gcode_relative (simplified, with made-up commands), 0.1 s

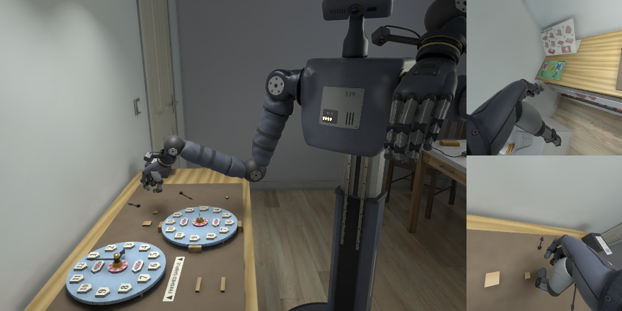R 387 -601 98, 10 0 -100, 9 -100 0, 11, tips 17 28 106, 18 66 108, 6 43 75, -10 40 67, -21 39 60. L 475 268 456, 0 0 -100, -100 0 0, 96, tips 15 12 123, 21 -106 124, 4 -106 125, -12 -107 122, -28 -104 102. Base. Camera 1042 403 607, -71 -64 -30, -66 75 -2

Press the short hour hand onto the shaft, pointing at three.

T1 G91 G1 X1.1 Y-10.0 Z-5.6 A0.3 B0.0 C-7.1 S10.9
